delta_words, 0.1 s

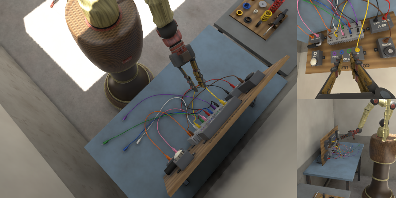R 192 738 268, 51 48 -72, 84 -7 54, 24. Base. Camera 1046, -4 96 27, 100 4 0

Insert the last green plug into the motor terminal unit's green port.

R left 55 down 13 near 20 tipaway 1 cw 10 tipright 1 B500500500
